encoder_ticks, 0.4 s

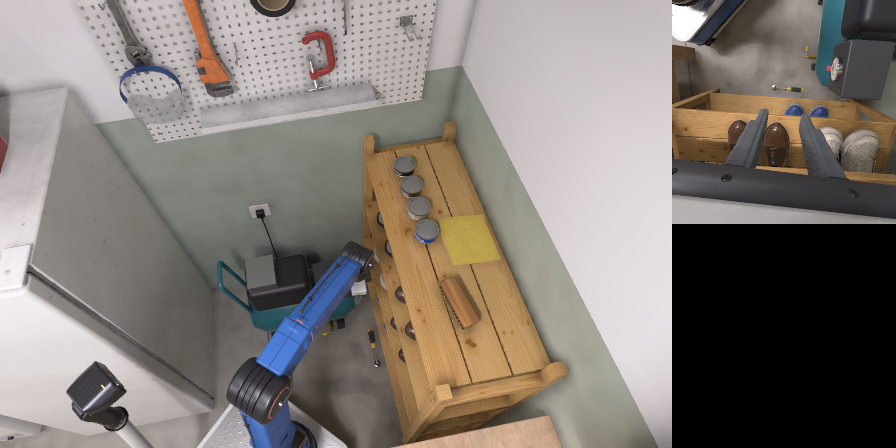R joints -4 2 107 0 72 54, 810 -32 780, -1 -1 -100, 76 65 -1, 44. Camera 285 -388 2264, 41 34 -85, 57 -82 -5
1999,2072,3261,2045,2865,2664,44

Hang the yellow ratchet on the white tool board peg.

1976,2106,3339,1973,2792,2428,40
